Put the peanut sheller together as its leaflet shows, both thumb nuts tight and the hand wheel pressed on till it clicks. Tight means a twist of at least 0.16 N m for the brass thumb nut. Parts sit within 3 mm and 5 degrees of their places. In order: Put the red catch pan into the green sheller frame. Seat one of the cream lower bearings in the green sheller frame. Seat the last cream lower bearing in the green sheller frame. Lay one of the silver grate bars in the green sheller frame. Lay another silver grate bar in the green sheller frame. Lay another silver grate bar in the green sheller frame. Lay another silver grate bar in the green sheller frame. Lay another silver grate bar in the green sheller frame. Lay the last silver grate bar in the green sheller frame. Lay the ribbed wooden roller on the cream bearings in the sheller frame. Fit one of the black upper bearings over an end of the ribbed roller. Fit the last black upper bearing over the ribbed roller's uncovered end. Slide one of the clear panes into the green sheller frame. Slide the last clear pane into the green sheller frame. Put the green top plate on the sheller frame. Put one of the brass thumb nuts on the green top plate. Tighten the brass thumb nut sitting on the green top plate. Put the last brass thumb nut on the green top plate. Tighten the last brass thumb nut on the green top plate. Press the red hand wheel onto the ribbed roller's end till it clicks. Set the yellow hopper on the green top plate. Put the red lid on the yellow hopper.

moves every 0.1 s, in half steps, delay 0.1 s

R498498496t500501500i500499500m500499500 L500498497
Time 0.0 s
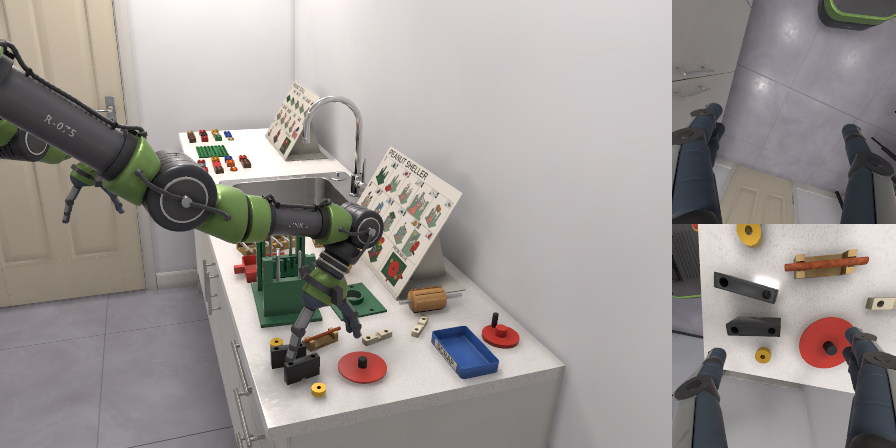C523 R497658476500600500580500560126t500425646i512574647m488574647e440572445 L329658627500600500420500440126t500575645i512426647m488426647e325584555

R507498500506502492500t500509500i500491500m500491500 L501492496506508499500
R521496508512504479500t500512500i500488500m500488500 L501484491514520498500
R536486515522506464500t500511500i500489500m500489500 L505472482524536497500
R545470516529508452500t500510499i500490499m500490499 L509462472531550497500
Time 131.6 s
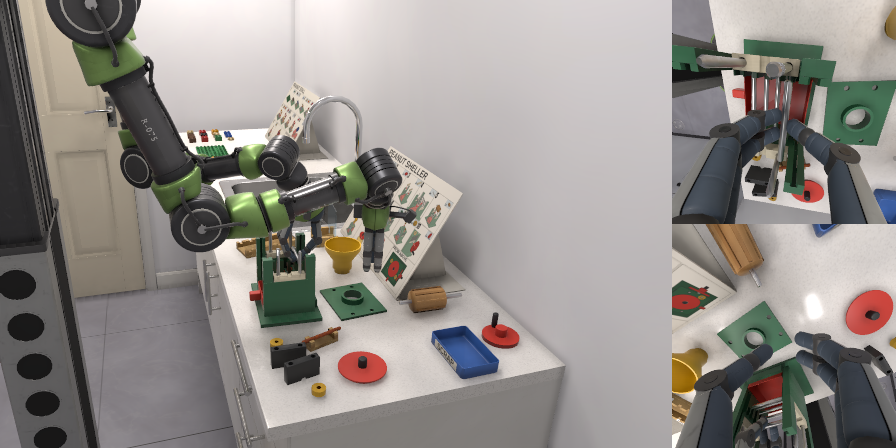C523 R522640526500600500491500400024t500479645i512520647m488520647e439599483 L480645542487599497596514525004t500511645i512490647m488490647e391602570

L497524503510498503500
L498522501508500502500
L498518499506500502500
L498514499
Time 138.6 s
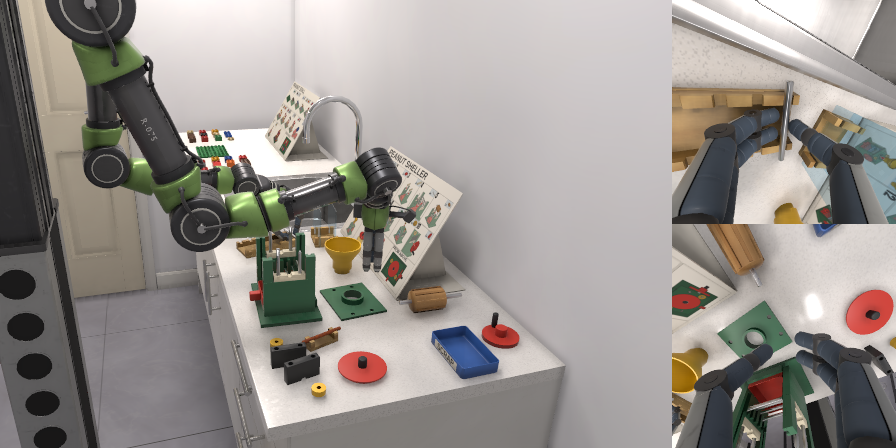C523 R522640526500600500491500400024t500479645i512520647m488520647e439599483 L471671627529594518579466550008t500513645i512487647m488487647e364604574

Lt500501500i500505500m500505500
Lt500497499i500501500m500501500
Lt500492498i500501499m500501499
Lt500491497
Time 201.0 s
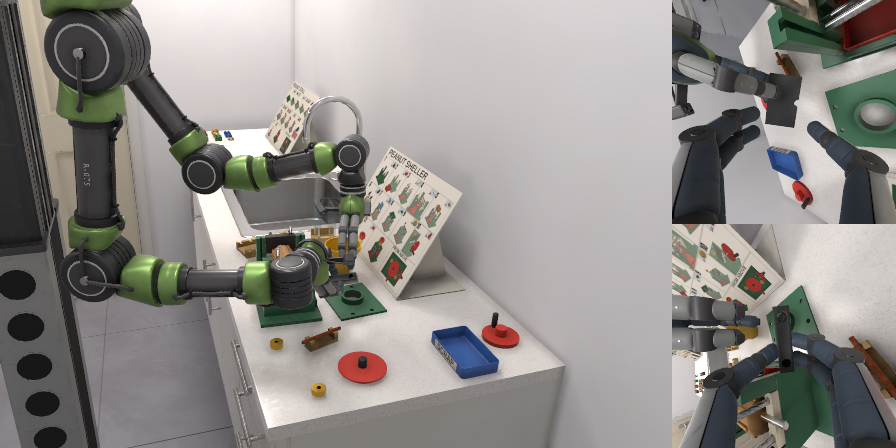C523 R501646516537566565509567427010t500487644i512514646m488514646e395620474 L509639532502570429510571570052t500535645i512466647m488466647e420607571

R479468481485498500500 L446478582470412495500
R476466484479496500500 L439482592468410501500
R472462489470494501500 L434484599469410505500
R468456495463494504500 L433488603470410510500
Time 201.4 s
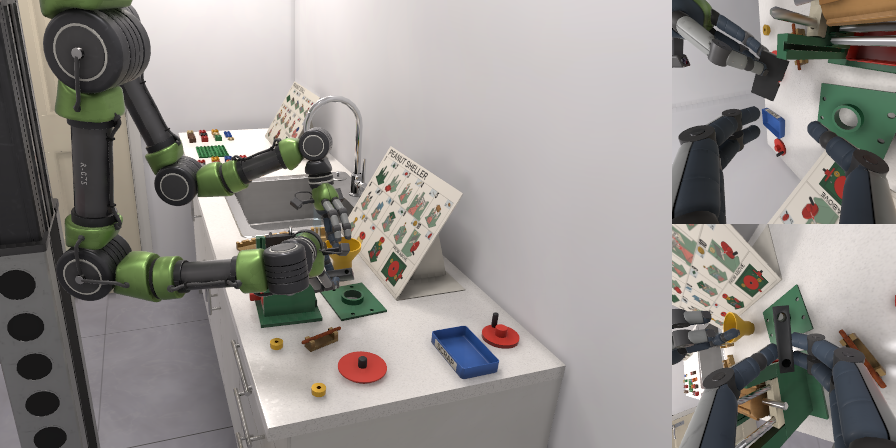C523 R498642514536571560510562422010t500487644i512514646m488514646e394619475 L503636543535560428484580558052t500535645i512466647m488466647e404615576

R467454498457492504500 L431492602469410514500
R465452504455492503500 L431494604468410515500
R464452508455492503500 L429496604466412515500
R462452514455492505500 L428500606466412517500
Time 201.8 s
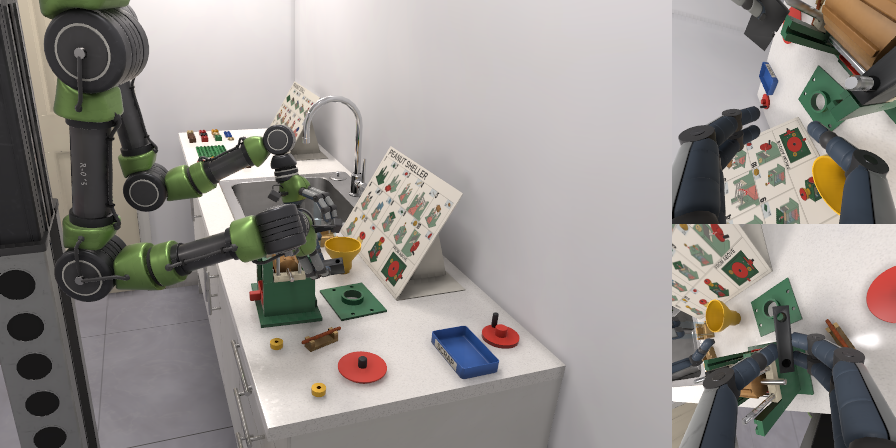C523 R492634513532585542513540409010t500487644i512514646m488514646e394620473 L492634563568551448453585522052t500535645i512466647m488466647e379620578

R461454518456490506500 L430502606466412517500
R462456522456490506500 L431504604467412519500
R461458524458490506500t500522489i500480491m500479490 L433504605465412519500
R458460527460492507500 L433506603466412517500
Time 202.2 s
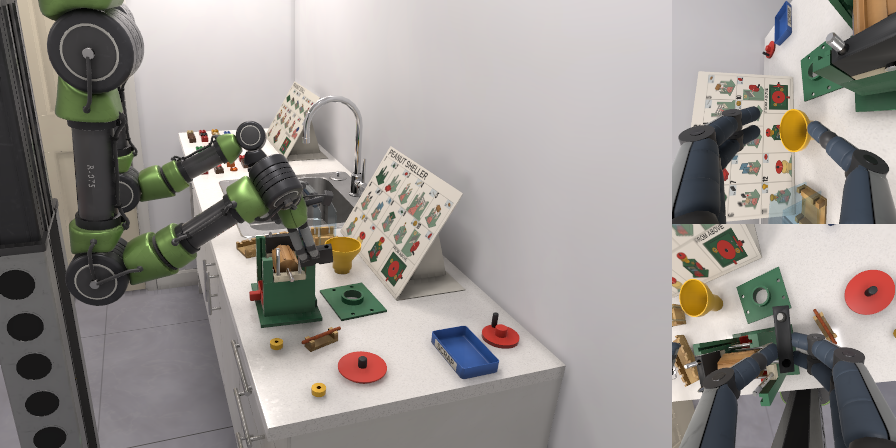C523 R486627516528594520517516403010t500487644i512514646m488514646e401620471 L481634581582552477444580479052t500535645i512466647m488466647e365620575

R457462531465492506500 L433506603464412516500
R457466533469494507500 L434506601464412514500
R459472533473494506500 L434506601462412514500
R464484531482496505500 L436504600462412514500
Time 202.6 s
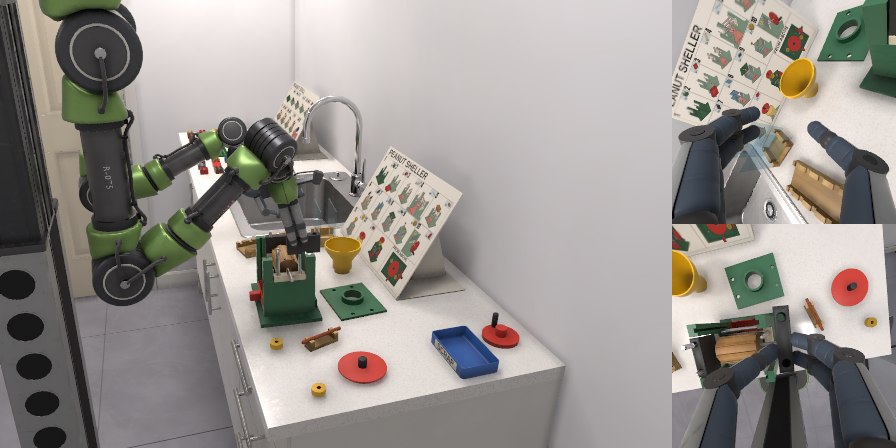C523 R479622520524597502521497402010t500487644i512514646m488514646e409621474 L470635599581558507458567438052t500535645i512466647m488466647e358619570

R469496526 L437502598461414511500
R473504521496498501500 L439502597460414509500
R476508518 L440502595458414506500
R482506511 L442502593456414506500
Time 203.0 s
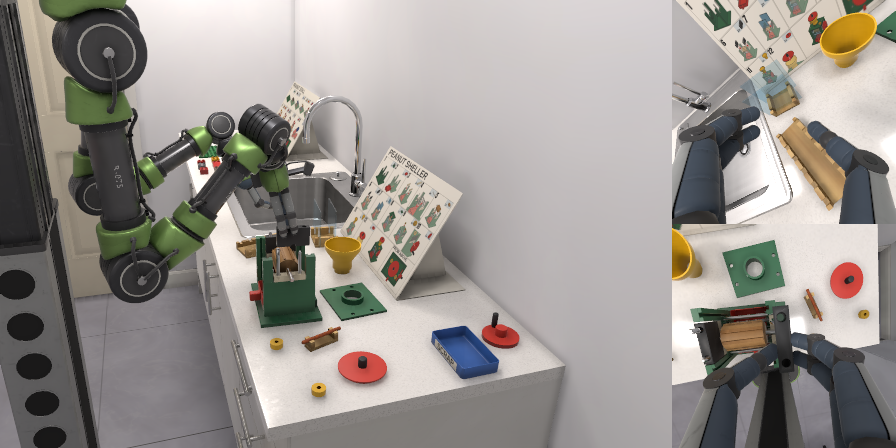C523 R475621525523597496523490403010t500487644i512514646m488514646e410621474 L460636616568567530492547412052t500535645i512466647m488466647e358619566

R490504505502500501500 L443502591456414506500
L446504588455416503500
R498500499 L450506583454416501500
L456508577451418498500
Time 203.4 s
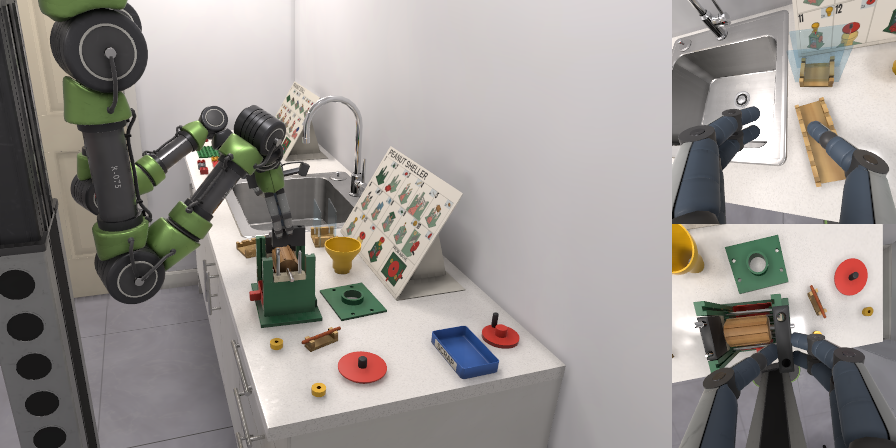C523 R473622526523597496523491403010t500487644i512514646m488514646e409621474 L450637632548578540536524410052t500535645i512466647m488466647e363619567

L461510566449422495500
L468512549451432496500
L477510533457444495500
L488506517471462498500
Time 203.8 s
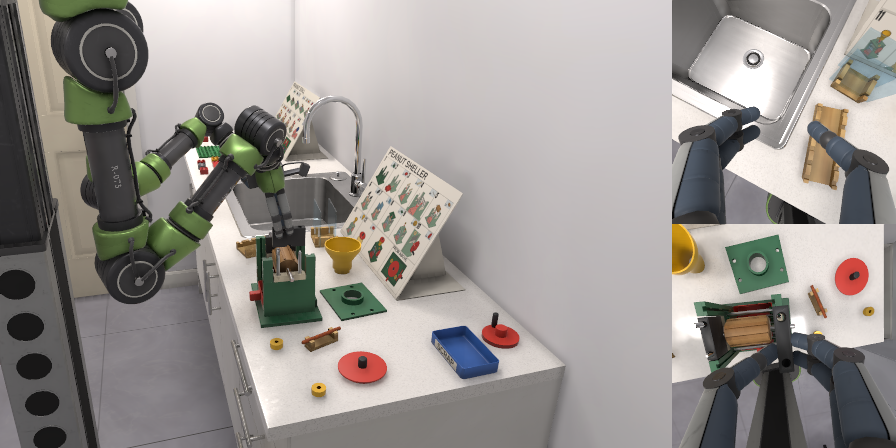C523 R473622526523597496523491403010t500487644i512514646m488514646e409621474 L445639642535587535568502427052t500535645i512466647m488466647e367620569

L494502506
L498500501
hold
hold
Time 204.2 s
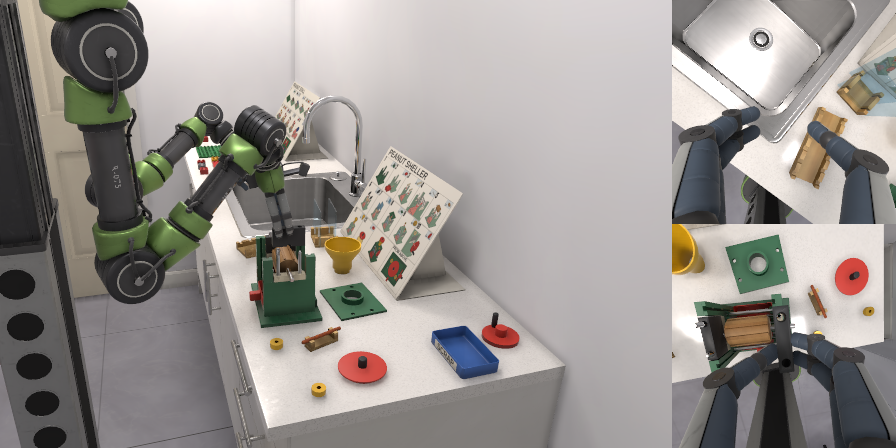C523 R473622526523597496523491403010t500487644i512514646m488514646e409621474 L443640644531591529579493439052t500535645i512466647m488466647e368620570

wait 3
R501500498
hold
L499498498
hold
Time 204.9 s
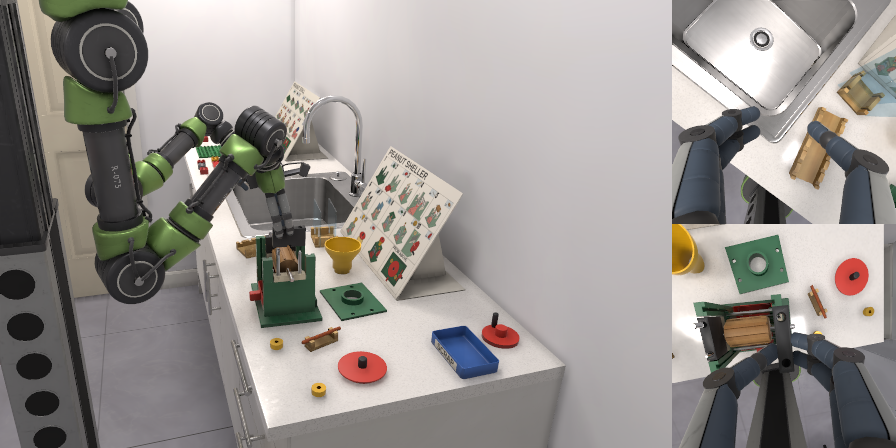C523 R473622526523597496523491403010t500487644i512514646m488514646e409621474 L443640644531591529579493439052t500535645i512466647m488466647e368620570

hold
R496502501500498500500
R495506503
R495510503
R498512499
R498512499
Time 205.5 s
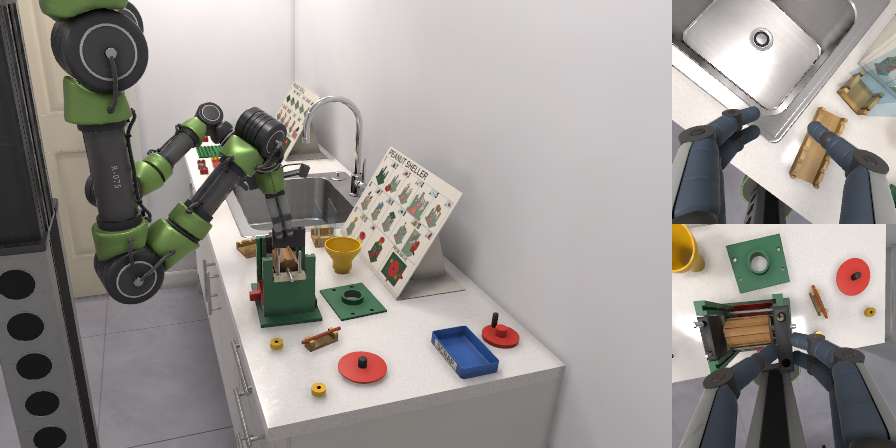C523 R473623526523597496524491403010t500487644i512514646m488514646e409621473 L443640644531591529579493439052t500535645i512466647m488466647e368620570

R499512498
R498510499
R499508498
R498506499
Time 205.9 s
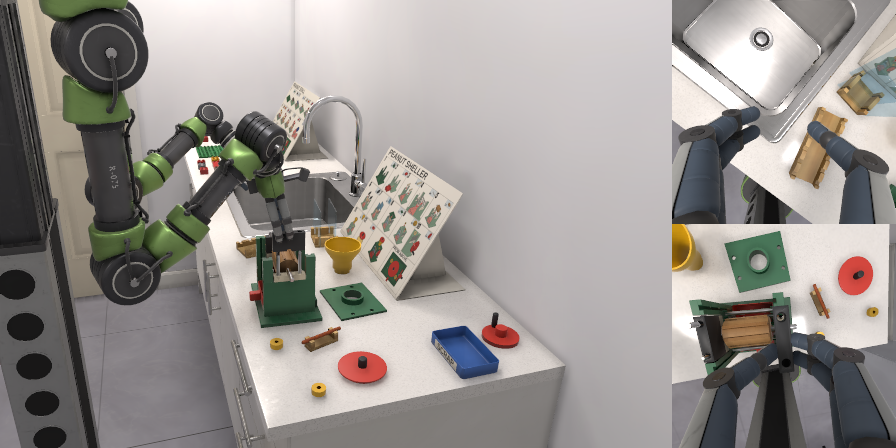C523 R473625526522597496524491403010t500487644i512514646m488514646e407621472 L443640644531591529579493439052t500535645i512466647m488466647e368620570

Rt500521490i500479490m500478489
hold
hold
R497520497
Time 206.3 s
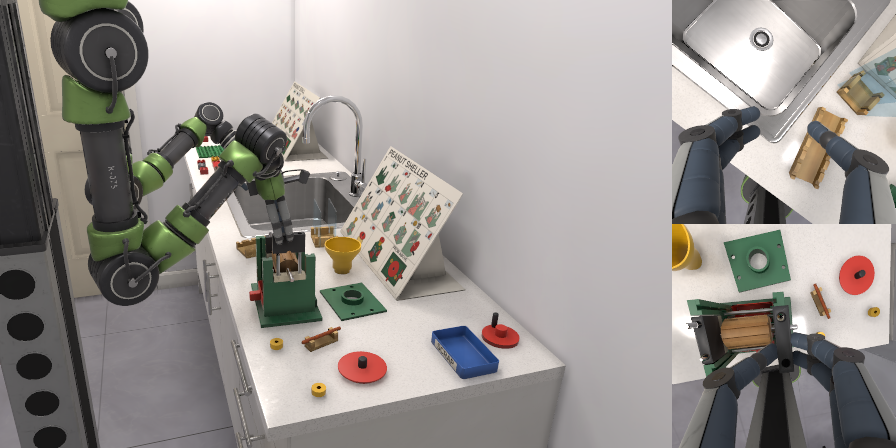C523 R473626526523597496524491403010t500487644i512514646m488514646e407621472 L443640644531591529579493439052t500535645i512466647m488466647e368620570

R497544497
R497562497
R499566498
R499558498
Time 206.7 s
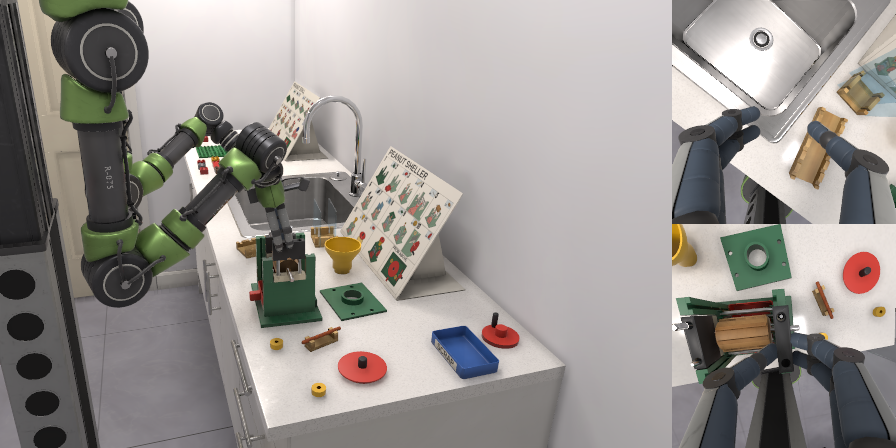C523 R473633526522597496524491403010t500487645i512514646m488514646e402620469 L443640644531591529579493439052t500535645i512466647m488466647e368620570

R498544499
R496524499
hold
hold
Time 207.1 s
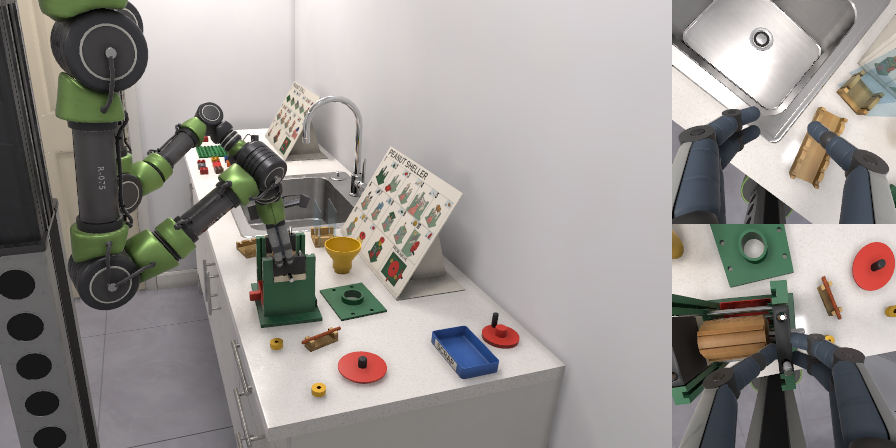C523 R473640526523597496524491403010t500487644i512514646m488514646e400620467 L443640644531591529579493439052t500535645i512466647m488466647e368620570

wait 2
Rt500511496i500489496m500489496
Rt500499500i500499500m500499500
R498504499t500498500i500501500m500501500
Rt500498500i500502500m500502500
R498502499t500498500i500502500m500502500
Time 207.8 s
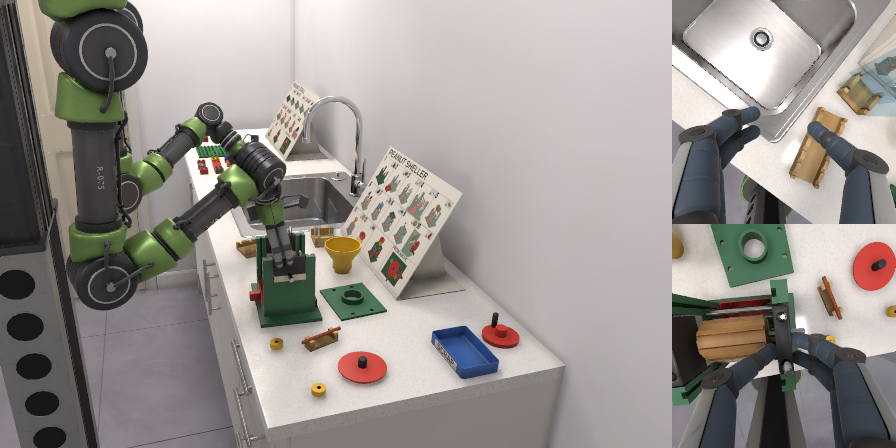C523 R473640526523597496524491403014t500485645i512516646m488515647e400620467 L443640644531591529579493439052t500535645i512466647m488466647e368620570

R498496499
R499476498
R498454499501498498500t500498500
R498440501500484485500t500498500m500501500
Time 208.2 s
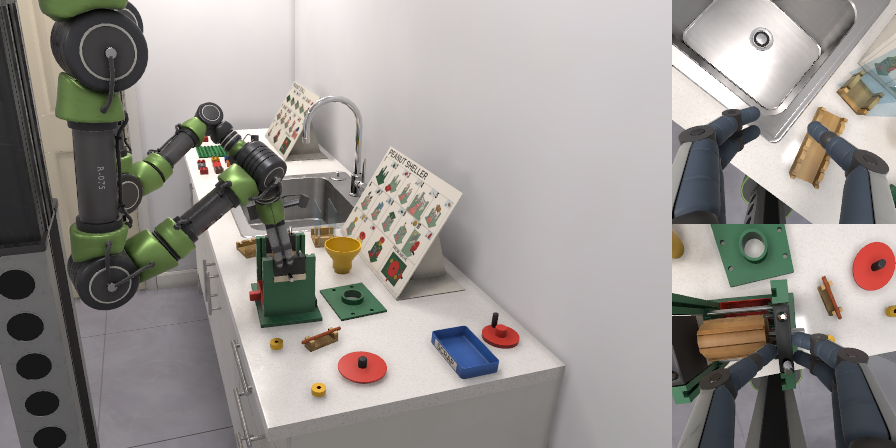C523 R473637526523597497524491403017t500483645i512517646m488517647e401620468 L443640644531591529579493439052t500535645i512466647m488466647e368620570

R498440508500466471500i500501500
R499450518499448456500t500498501m500501500
R501458532495434446500
R506468544492426443500
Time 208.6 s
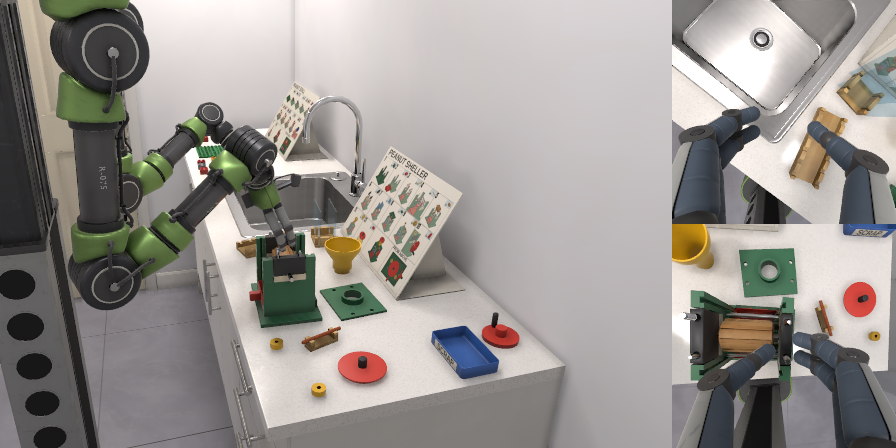C523 R474628529542590504544483412020t500481645i512518646m488518647e400620466 L443640644531591529579493439052t500535645i512466647m488466647e368620570

R509474553490422443500
R512480562490420445500 L499500498
R514484571488420444500
R516488578486420443500
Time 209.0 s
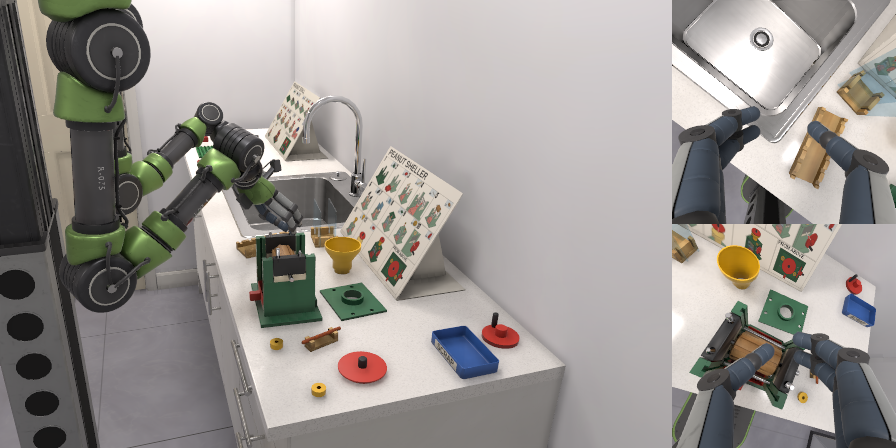C523 R476624539563574523569460440021t500480646i512518646m488518647e399620464 L443640644531591529579493439052t500535645i512466647m488466647e368620570

R517492581486420443500
R518494585485420445500
R519496587485420445500
R523498590483420445500
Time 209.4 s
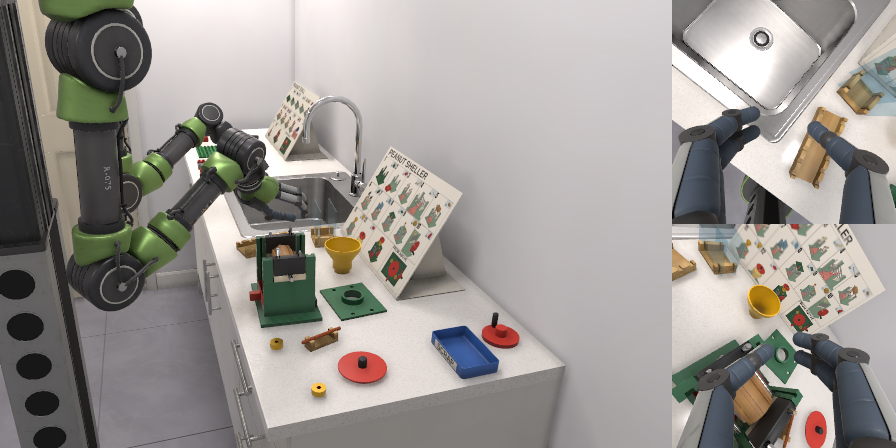C523 R480623554568556548571433477021t500480646i512518646m488518647e403620467 L443640644531591529579493439052t500535645i512466647m488466647e368620570

R523502595483420447500
R525502595481420446500
R527504598481420446500
R527506598481420446500
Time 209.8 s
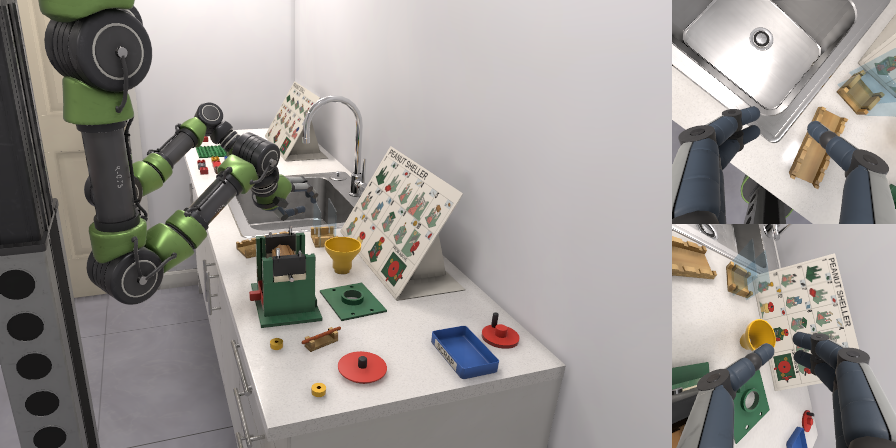C523 R484623571555542572549414514021t500480646i512518646m488518647e410621475 L443640644531591529579493439052t500535645i512466647m488466647e368620570

R527506598481420446500
R527508598479420446500
R527508598478420447500
R527512596476420447500
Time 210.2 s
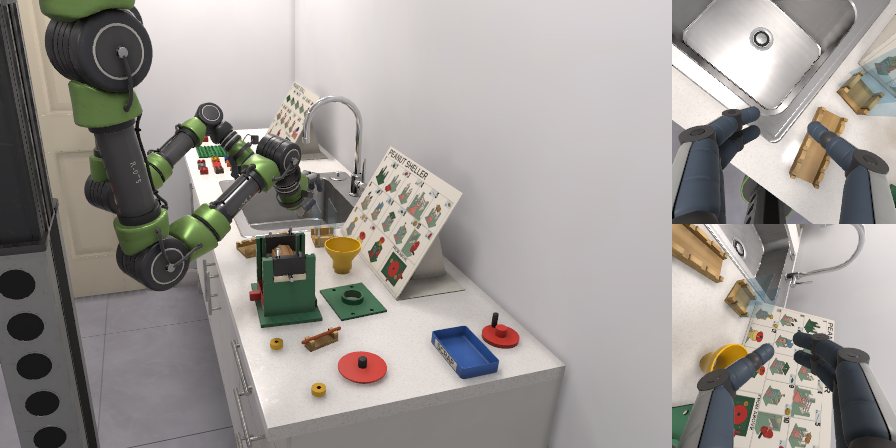C523 R488624586534538586514408535021t500480646i512518646m488518647e417620483 L443640644531591529579493439052t500535645i512466647m488466647e368620570

R527512596476420449500
R526514594474420448500
R527514592474420448500
R523514589471420450500
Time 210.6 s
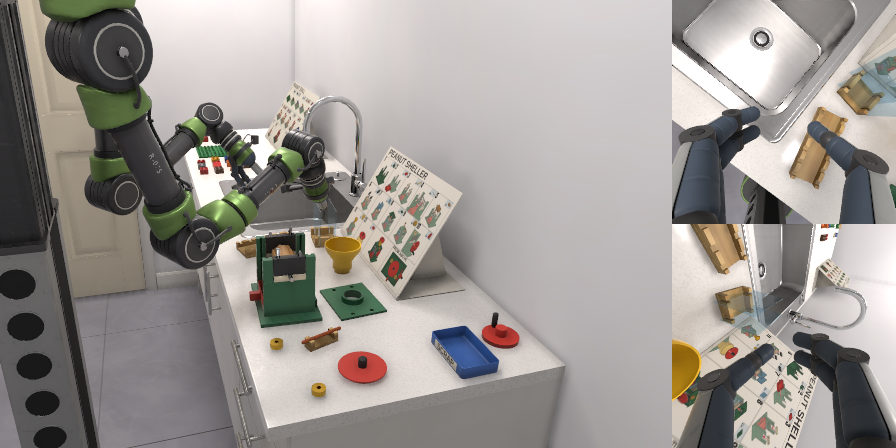C523 R493627604502546589463418543021t500480646i512518646m488518647e432614500 L443640644531591529579493439052t500535645i512466647m488466647e368620570

R523516584471420450500
R521518582471420451500
R520520577469422451500
R520522571468422453500
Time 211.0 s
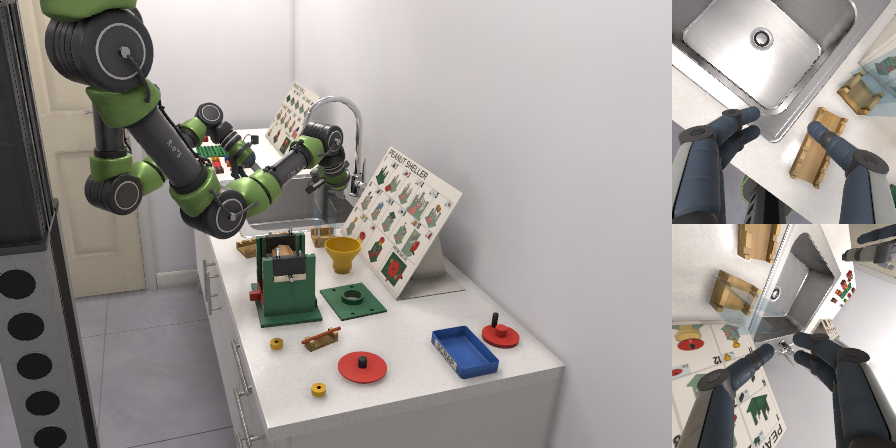C523 R496631617481560577429437532021t500480646i512518646m488518647e440607511 L443640644531591529579493439052t500535645i512466647m488466647e368620570

R516524565468420453500
R514526557468420453500
R510528549471422451500
R506530535477430451500
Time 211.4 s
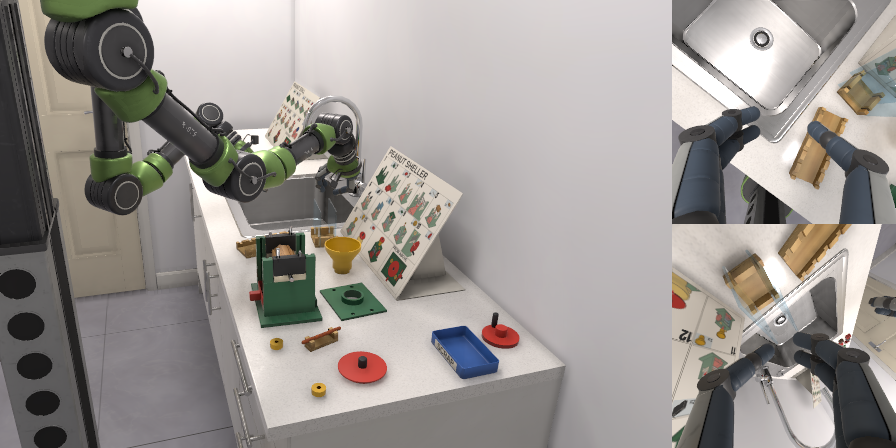C523 R499635627469579552407462503021t500480646i512518646m488518647e448593527 L443640644531591529579493439052t500535645i512466647m488466647e368620570

R502530521484440456500
R500520508493460469500
R498510499
R499502498
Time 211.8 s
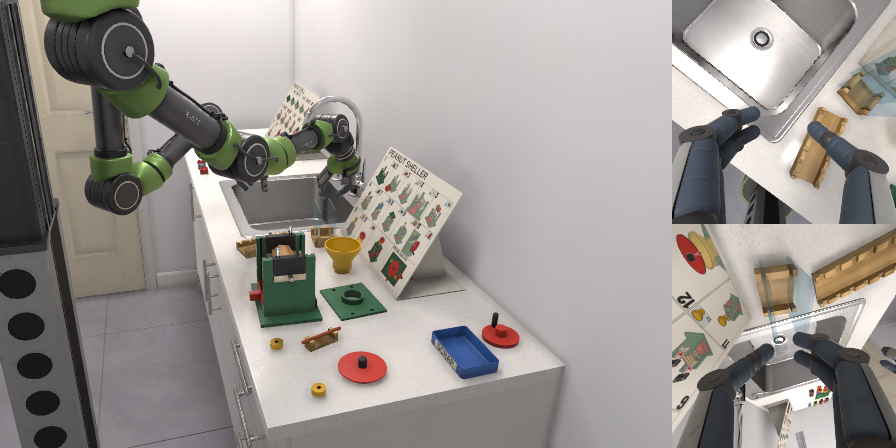C523 R500640631474590535405482475021t500480646i512518646m488518647e449585534 L443640644531591529579493439052t500535645i512466647m488466647e368620570

hold
hold
hold
R499512498t500503499i500499500m500498499
R501528496t500510496i500493498m500492497
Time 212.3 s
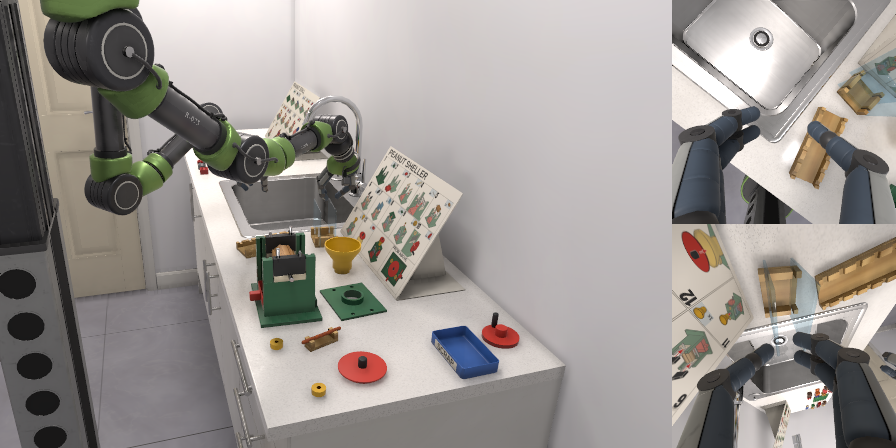C523 R500641631475590535405484473021t500481646i512518646m488518647e449586534 L443640644531591529579493439052t500535645i512466647m488466647e368620570

R504544495t500504499i500498499m500497499
R504550495t500510496i500492497m500492497 L499498498
R501544496t500499501i500500501m500500501
R501534496t500506498i500494499m500495499
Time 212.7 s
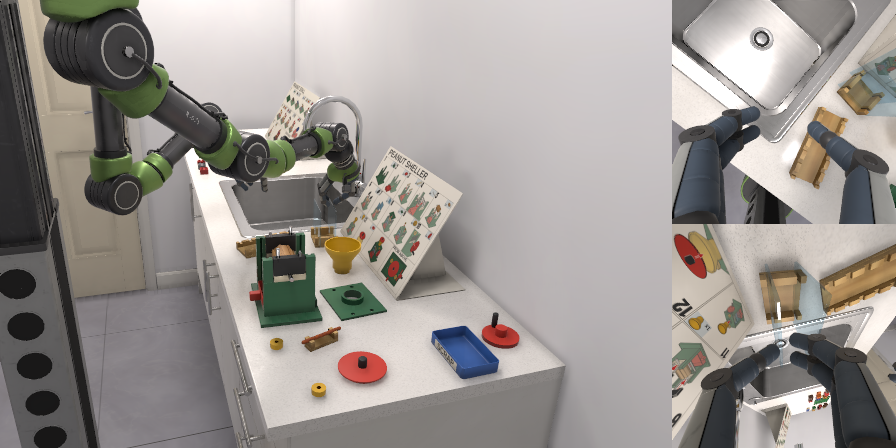C523 R500647631475590535405484473009t500488643i512514645m488513645e449585535 L443640644531591529579493439052t500535645i512466647m488466647e368620570

R499520496t500494503i500504502m500505502
hold
hold
Rt500497501i500502501m500502501
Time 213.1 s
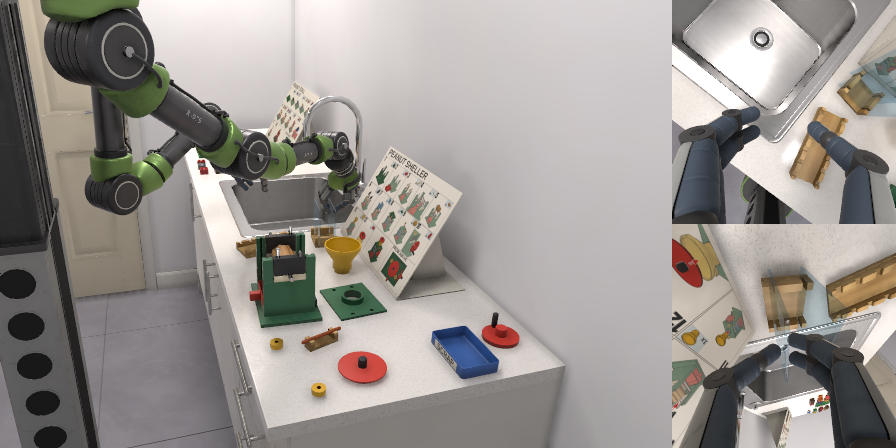C523 R500652631475590535405484473012t500485645i512514646m488514646e450584535 L443640644531591529579493439052t500535645i512466647m488466647e368620570

R499498498
hold
hold
hold
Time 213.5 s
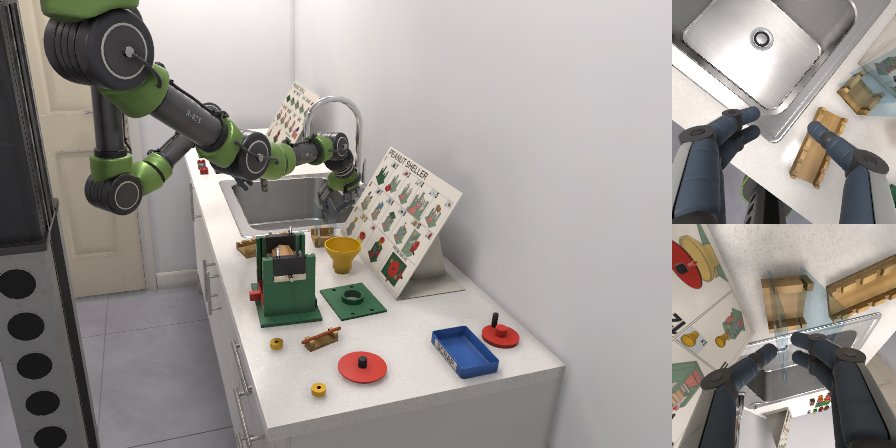C523 R500652631475590535405484473015t500484645i512516647m488516647e450584535 L443640644531591529579493439052t500535645i512466647m488466647e368620570

hold
hold
R497496495
hold
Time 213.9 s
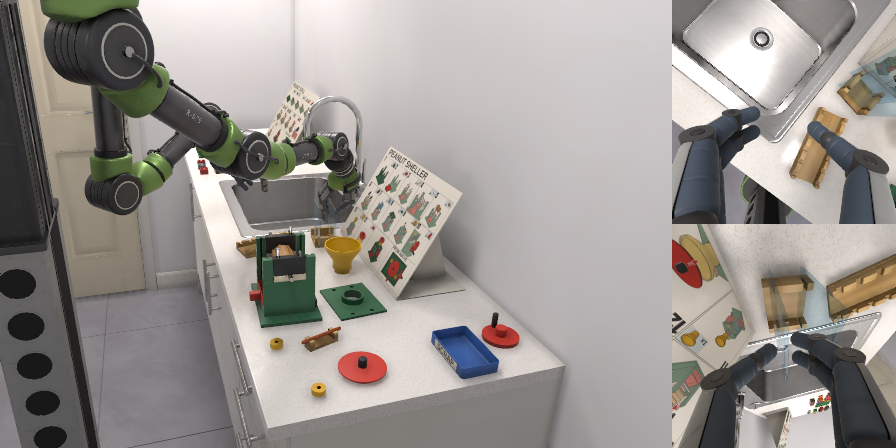C523 R500652631475590535405484473015t500484645i512516647m488516647e450584535 L443640644531591529579493439052t500535645i512466647m488466647e368620570

hold
R499498496
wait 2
R501498498t500505500i500494500m500495500
hold
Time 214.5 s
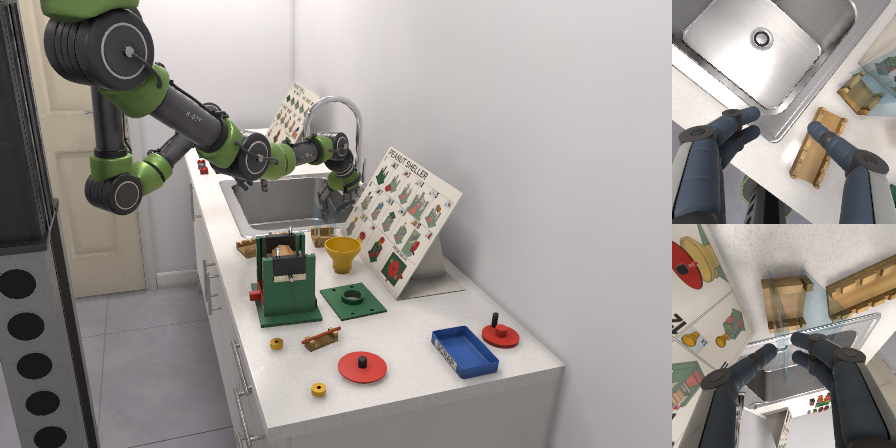C523 R500652630475590535405484473015t500484645i512516647m488516647e450584535 L443640644531591529579493439052t500535645i512466647m488466647e368620570

Rt500505500i500494500m500495500
Rt500505500i500494500m500495500
Rt500505500i500494500m500495500
Rt500505500m500494500
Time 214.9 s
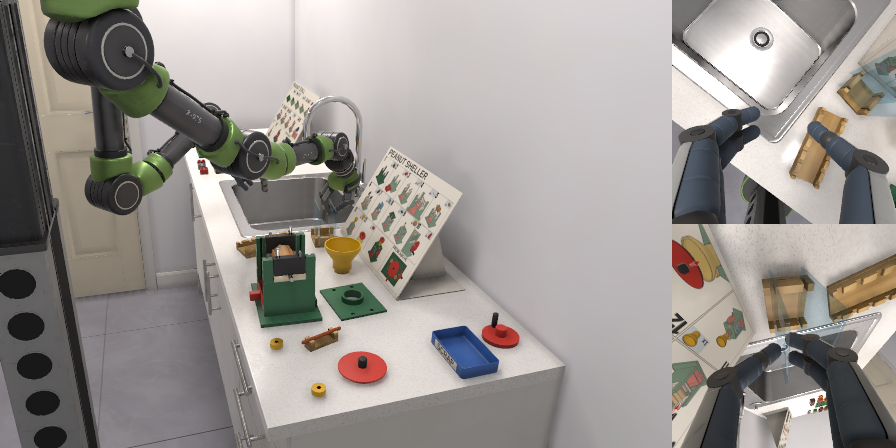C523 R501652631475590535405484473004t500489645i512509647m488510647e450584535 L443640644531591529579493439052t500535645i512466647m488466647e368620570

Rt500506497i500494497m500495498
Rt500519489i500484491m500485492
Rt500530479i500475485m500476486
Rt500532477i500473484m500474484
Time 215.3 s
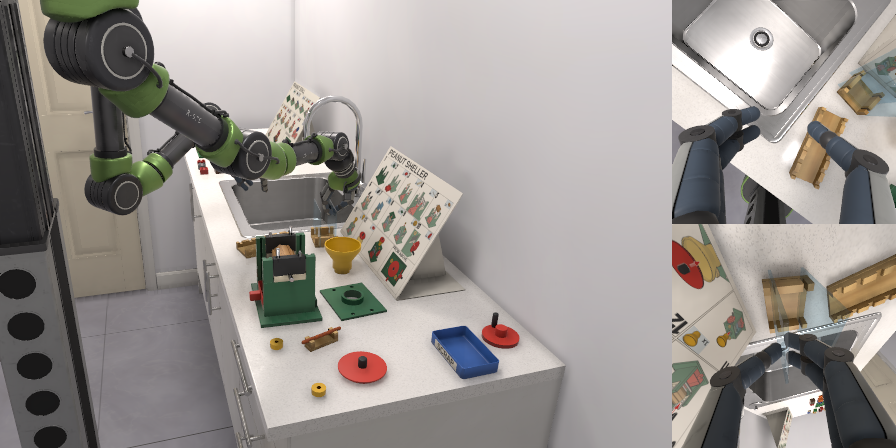C523 R501652631475590535405484473000t500491645i512507647m488508647e450584535 L443640644531591529579493439052t500535645i512466647m488466647e368620570

R499496498t500531478i500473484
R499494496t500530479
R499488496
R499480496i500472484
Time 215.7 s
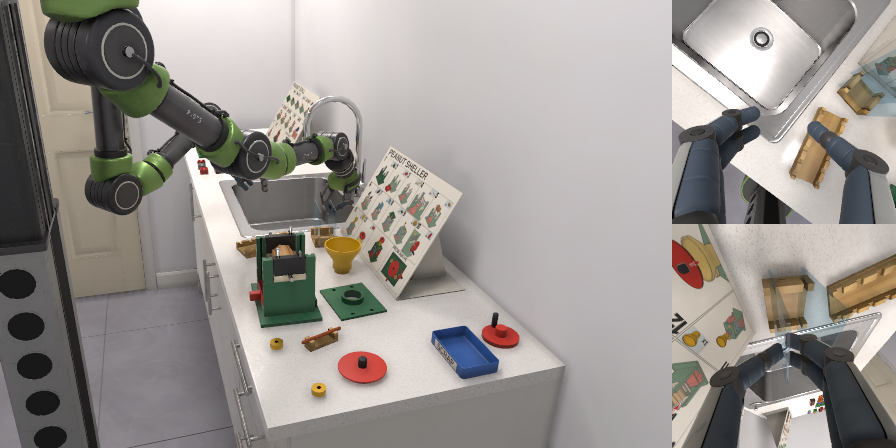C523 R501652631475590535405484473000t500493644i512507647m488507646e450584535 L443640644531591529579493439052t500535645i512466647m488466647e368620570

R499462498
R498440493
R494414471
R489398440
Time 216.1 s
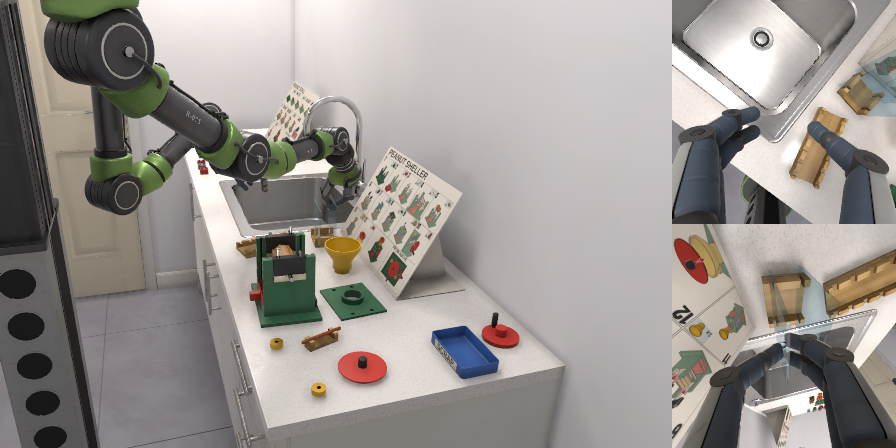C523 R501647630475590535405484474000t500493644i512507647m488507646e450585534 L443640644531591529579493439052t500535645i512466647m488466647e368620570

R481394402
R477400376500498500500
R472410358
R470418351500496500500
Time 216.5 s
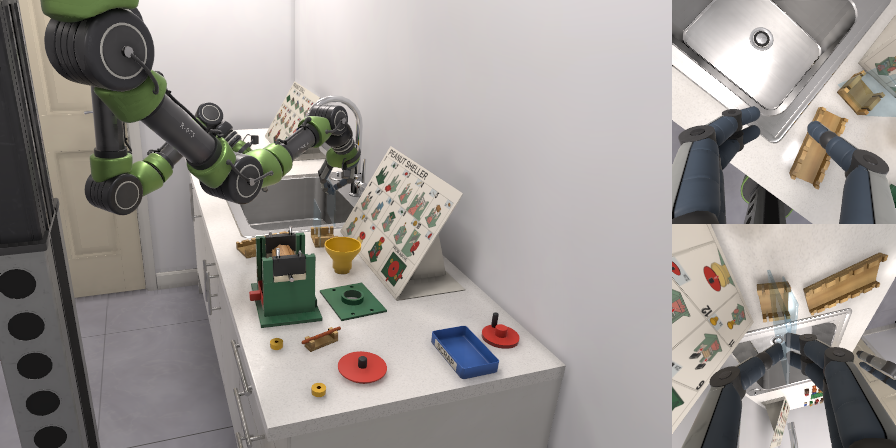C523 R498628615476590536405485474000t500493644i512507647m488507646e445599521 L443640644531591529579493439052t500535645i512466647m488466647e368620570

R471426347
R470434345
R470440343498496501500
R469446340
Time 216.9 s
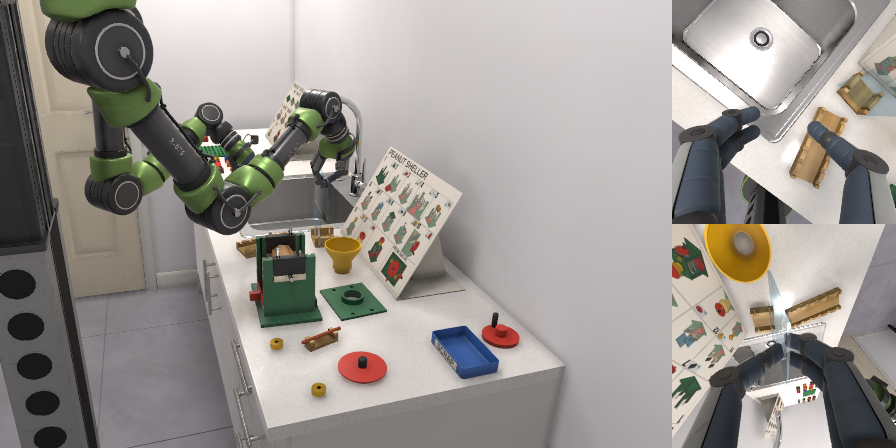C523 R494616591476590536405486473000t500493644i512507647m488507646e440608508 L443640644531591529579493439052t500535645i512466647m488466647e368620570

R470452336
R470460336499496502500
R470472336
R470488343500496500500
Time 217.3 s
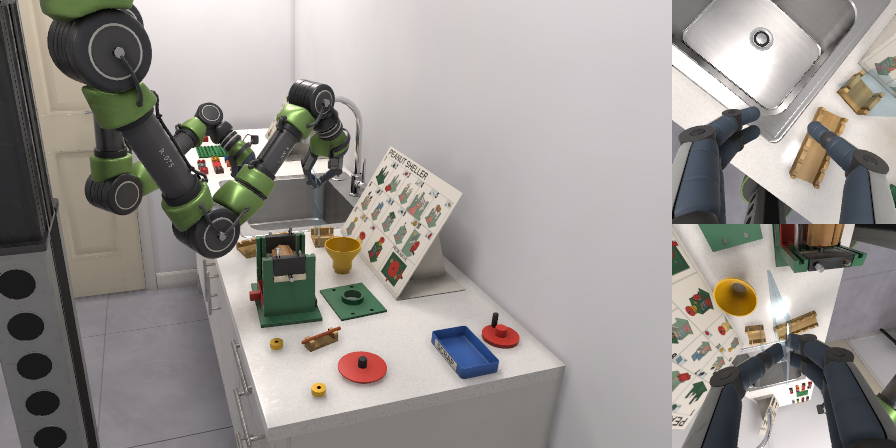C523 R489609565475590536405486471000t500493644i512507647m488507646e436613496 L443640644531591529579493439052t500535645i512466647m488466647e368620570

R474512371
R480530406
R489530447498498501500
hold
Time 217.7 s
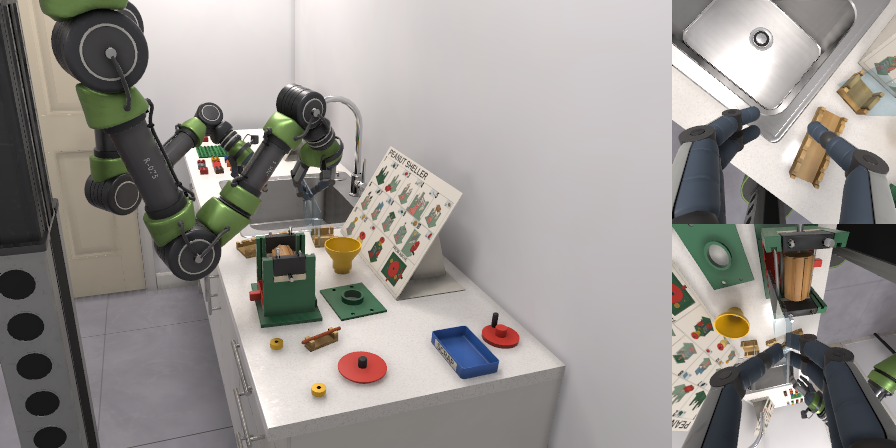C523 R485611545475590536406486470000t500493644i512507647m488507646e429617486 L443640644531591529579493439052t500535645i512466647m488466647e368620570

Rt500529480i500472483m500473484
hold
hold
R497498497
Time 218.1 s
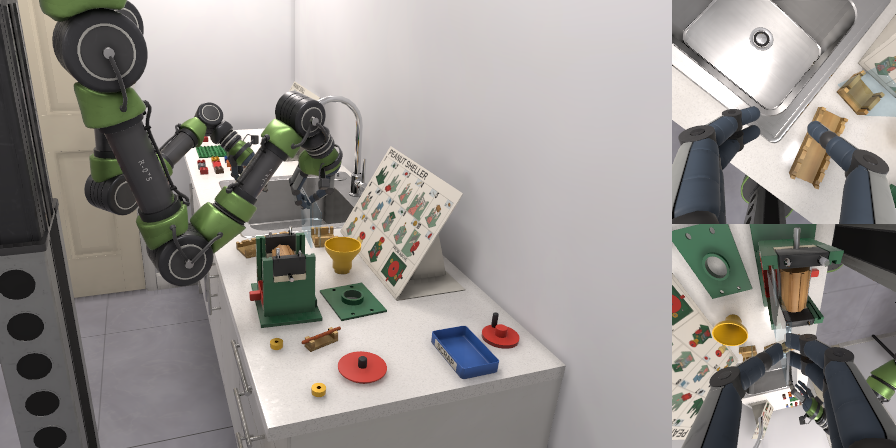C523 R485612543475590535406485470000t500493644i512507646m488507646e429618485 L443640644531591529579493439052t500535645i512466647m488466647e368620570

R497498497502500501500
R498500493506500502500
R498500491509498505500
R500500487513498506500
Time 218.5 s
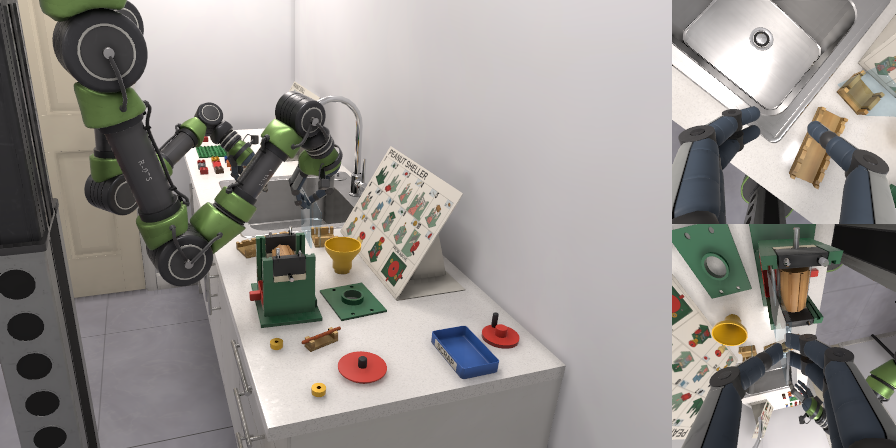C523 R485612543474590536406485469000t500493644i512507646m488507646e428618485 L443640644531591529579493439052t500535645i512466647m488466647e368620570

R500500487515498507500
R500502487513500506500
R499504489511500505500
R498510493
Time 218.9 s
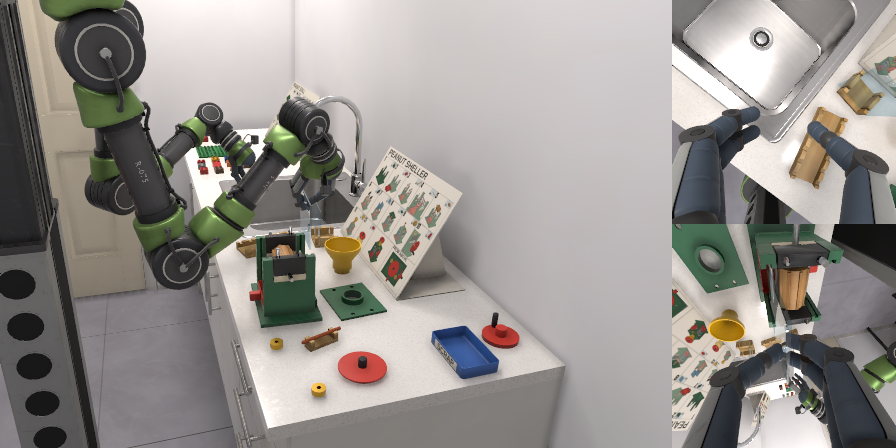C523 R485612541470586542407484467000t500493644i512507646m488507646e427618482 L443640644531591529579493439052t500535645i512466647m488466647e368620570

R498514493503500503500
R499516496
R500514494500500500500
R499510496498500499500
